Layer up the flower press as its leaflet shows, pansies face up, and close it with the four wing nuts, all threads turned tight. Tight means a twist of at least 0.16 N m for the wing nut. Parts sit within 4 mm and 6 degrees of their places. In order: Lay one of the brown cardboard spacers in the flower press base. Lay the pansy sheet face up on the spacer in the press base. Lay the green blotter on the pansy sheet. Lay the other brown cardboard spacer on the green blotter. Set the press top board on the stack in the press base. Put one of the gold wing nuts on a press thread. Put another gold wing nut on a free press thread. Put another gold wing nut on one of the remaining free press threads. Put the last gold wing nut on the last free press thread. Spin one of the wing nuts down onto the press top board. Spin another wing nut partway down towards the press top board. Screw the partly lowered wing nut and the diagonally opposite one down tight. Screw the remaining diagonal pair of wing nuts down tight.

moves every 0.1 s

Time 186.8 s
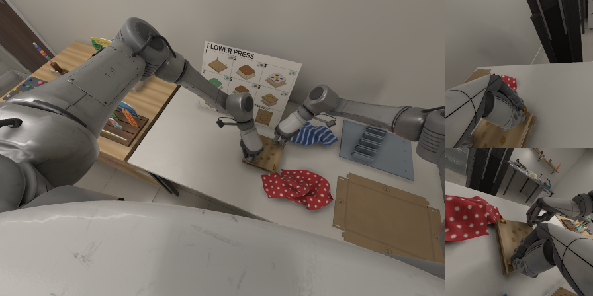C562 R563669349500600500409500458000t518546633i525554634m507566637r489545564e618577298 L524670332500600500449499586000t518454633i525440636m506449632r489454560e450564349

Rt502519492 L500501498500508499500t503472486
Rt502520491i498491496m499482491 L500501498500521499500t503472486
Rt502521490m498482491r500500499 L500500498499530500500t503473487
Rt502523490i497491496m497483492 L501500498499533500500t503472486m500505497
Rt502524489m497482492 L501501498500526500500t503472486i499521491m500504498
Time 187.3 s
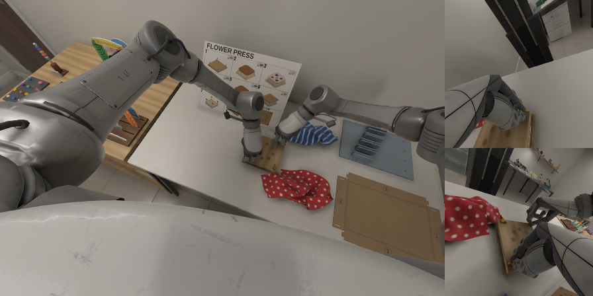C562 R563669349500600500409500458000t518546633i525553634m507565637r489546562e618578298 L523670332500600500489500599000t518454633i522438637m506449632r489454560e459565347

Rt503525488i497490495m498482491r499501499 L501500498500514500500t503472486
Rt503526488i497489495m499481491 Lt503472487i499520492m499507496
Rt503527486i497488494m498480490r500501499 Lt503472487
Rt503527486r500500499 Lt503472487
Rt503527486 L500501497500507500500t503473486
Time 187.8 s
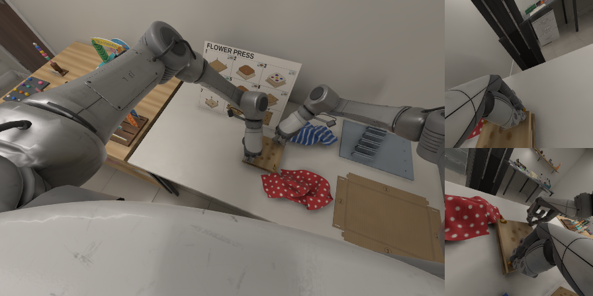C562 R564669349500600500409500458000t518547633i527552634m504564636r489547561e618577298 L523669333500600501496499600000t518454634i521438637m506450632r489454560e462565347

Rt503527487i495490495 L500501497500519500500t503473486
Rt503527487m502483492 L501501497499528500500t503473486
Rt503526487i495488494 L501501497499532500500t503473486
Rt503526487i496488494m502482491 L501501497500526500500t503473486e521508491
Rt503526487 L501501497500514500500t503473486
